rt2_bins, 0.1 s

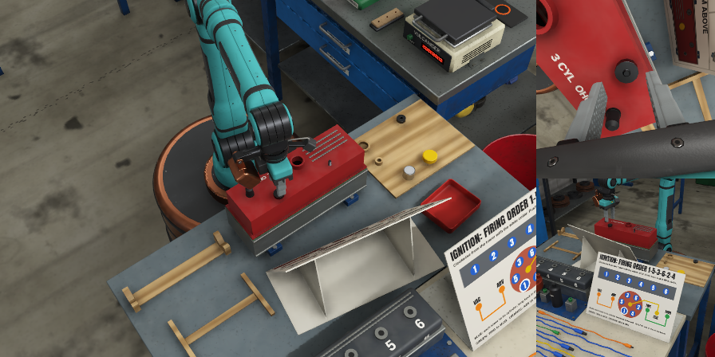R 544 -164 231, 0 0 -100, 96 -28 0, 41. Camera 1324 -681 1553, -49 31 -81, 61 79 -7

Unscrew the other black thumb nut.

0 128 128 127 128 128 127 159
